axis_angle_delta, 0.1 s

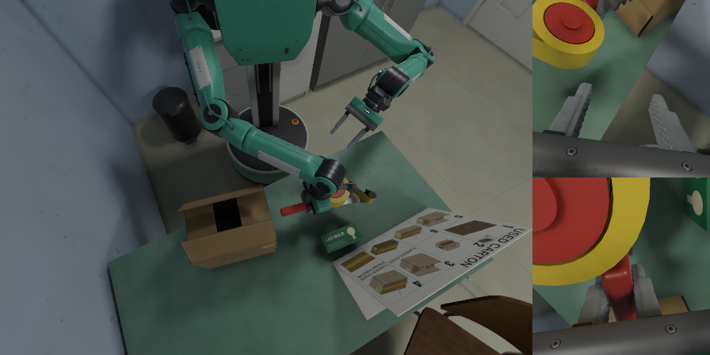R 716 62 879, 5 -14 -99, 99 13 4, 22. L 535 194 991, 41 -66 -63, -70 -67 25, 60. Base. Camera 944 -89 1658, -41 3 -91, 13 99 -3

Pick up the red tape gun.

right position: 0.6 1.0 0.9; rotation: 0.37 -0.07 -0.93 9.1; gripper: 0.0
left position: 1.3 3.8 -3.3; rotation: 0.65 -0.71 -0.28 8.9
base: 0.0 0.0 0.0
